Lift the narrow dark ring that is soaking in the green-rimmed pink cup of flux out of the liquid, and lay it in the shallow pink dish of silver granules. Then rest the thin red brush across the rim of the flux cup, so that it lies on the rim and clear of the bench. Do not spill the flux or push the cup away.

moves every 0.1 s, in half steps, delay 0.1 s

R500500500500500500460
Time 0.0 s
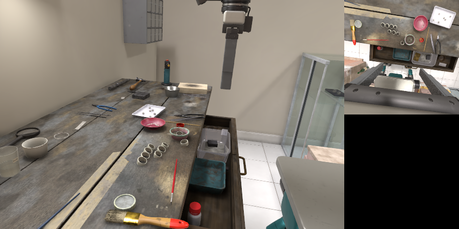C521 R539537407500600500522500597128e601406389

R493506503502500502460
R484514507502502509460
R468530515504502517460
R452546524508504530460
R438560531512504540465
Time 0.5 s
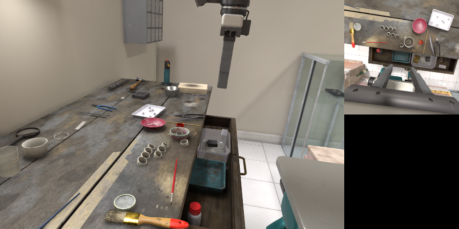C521 R536540409495600501523500597051e600406389

R429566535512506546500
R426568537514506548500
R424570538514506548500
R426572537513506550500
R429574535515506551500
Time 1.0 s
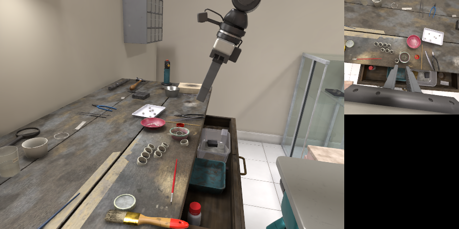C521 R521554416464592511527499596027e592414394

R433576532515506551500
R440580532515506551500
R451578526512506546500
R463574520510504537500
R475562513506504526500
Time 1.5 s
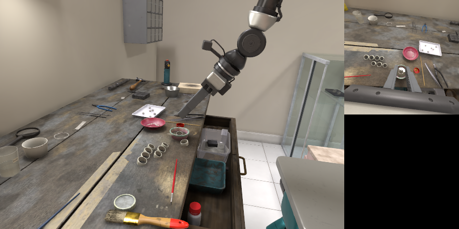C521 R511568422440577520531499595027e581427399

R486548507505502515500
R493532503
hold
hold
hold
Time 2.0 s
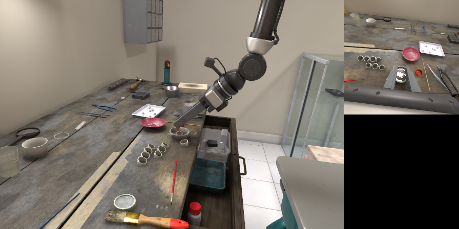C521 R508576423433571523532500595027e575439402

hold
R502510502
R502522502
R502532502
R502534502
R500530502
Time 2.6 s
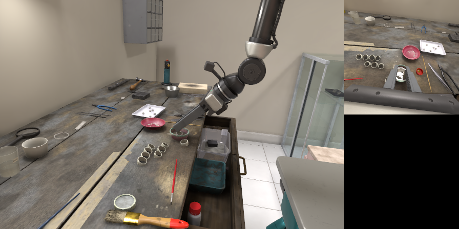C521 R508580423433571523532500595027e573443403

R500524502
R500518500
R500512500
hold
hold
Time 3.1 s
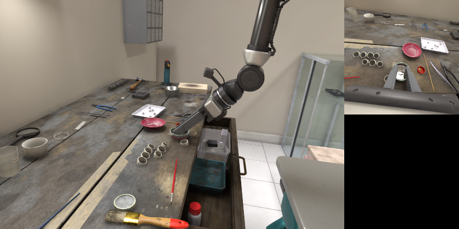C521 R508583423433571523532500595027e572446404

hold
R500500500500500500488
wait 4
R500500500500500500490
hold
hold
R500496500
R500488500
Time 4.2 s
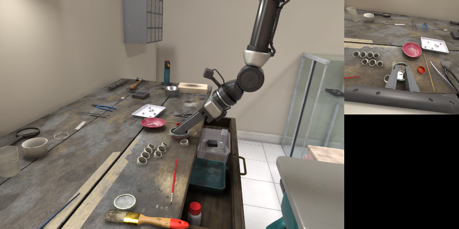C521 R508583423433571523532500595022e572446404

R500474500
R500460502
R490450508
R475446519
R449454538
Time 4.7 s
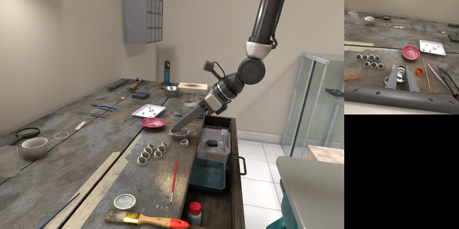C521 R507576424433571523532500595021e575440403

R426468555
R409484570
R402496572
R414510565
R433520551
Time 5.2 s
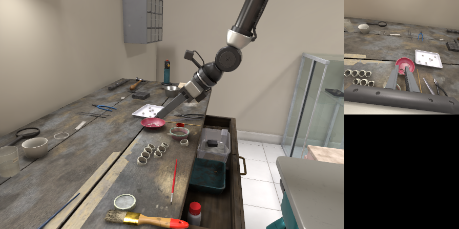C521 R491573436433571523532500595021e575443408

R456524533
R475522519
R490516508
hold
hold
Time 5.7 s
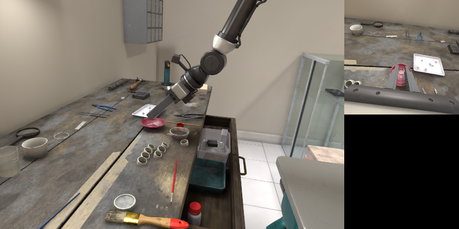C521 R485576440433571523532500595021e573449410

hold
hold
R500510500
R500522502
R500530502
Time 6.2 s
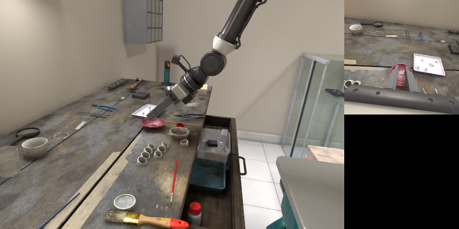C521 R485578440433571523532500595021e573450410

R502532502
R502528502
R500524502
R500518502
R500514500500500500510
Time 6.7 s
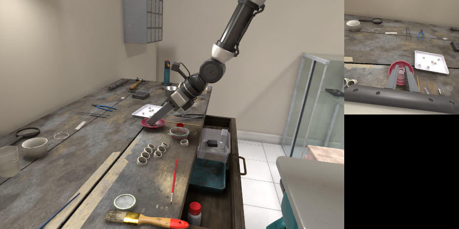C521 R485583441433571523532500595021e572454411

R500508500500500500505
R500502500
hold
hold
hold
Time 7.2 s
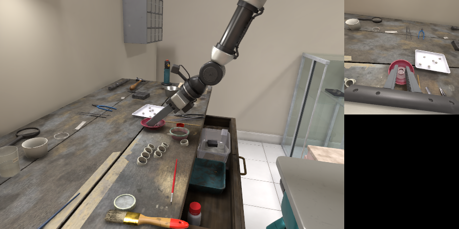C521 R485584441433571523532500595026e572456411

hold
hold
hold
R500492500
R500482498
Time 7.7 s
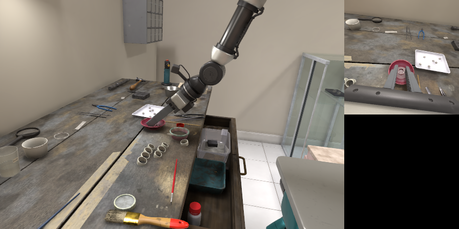C521 R485584441433571523532500595026e572455411

R501462494
R503450486498502500500
R509448467495510497500
R514456446489518493500
R518472428484528490500
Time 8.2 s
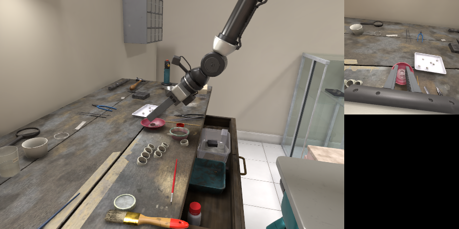C521 R486576437435572524535501593026e573447406

R522486421480536487492
R524498421477542485500
R522502421477544485500
R522504421477544483500
R522502419477542485500
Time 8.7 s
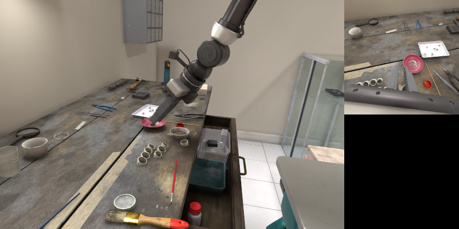C521 R491574422449581528559510580018e569441384

R523502417477542485500
R523502417477542485500
R521502417477544485500
R521500417477544485500
R521500417477544485500
